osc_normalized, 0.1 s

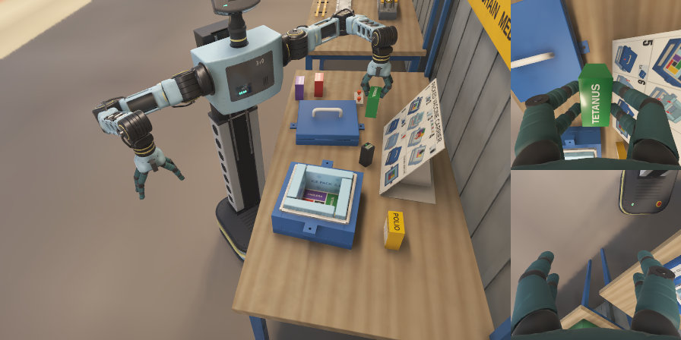R 307 -466 263, 0 0 -100, 0 100 0, 112, tips 19 -66 131, 19 66 131, -19 66 131, -19 -66 131. L 332 432 237, 0 1 -100, 81 59 1, 38, tips 19 27 131, 19 -28 131, -19 -27 131, -19 27 131. Base. Camera 1110 -527 991, -64 32 -70, 52 85 -10

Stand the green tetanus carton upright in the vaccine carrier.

[0.000, 0.000, 0.000, 0.000, 0.000, 0.000, -1.00, 0.000, 0.000, 0.000, 0.000, 0.000, 0.000, 0.000, 0.000, 0.000, 0.000, 0.000, 0.000, -0.002, -0.013, 0.000, 0.005, -0.003, 0.012, 0.58, 0.000, 0.000, 0.000, 0.000, 0.000, 0.000, 0.000, 0.000, 0.000, 0.000, 0.000, 0.000, 0.000, 0.000, 0.000]
